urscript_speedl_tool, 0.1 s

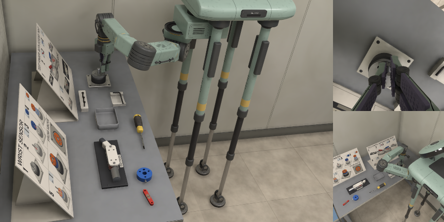R -193 997 1675, 0 100 0, 73 0 -68, 6. Base. Camera 1075, 7 59 81, 99 -11 0

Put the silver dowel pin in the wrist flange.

speedl(in_tool([0.000, 0.000, 0.000, 0.00, 0.00, 0.00]), a=5)
rq_move(156)
set_base([0.000, 0.000, 0.00])
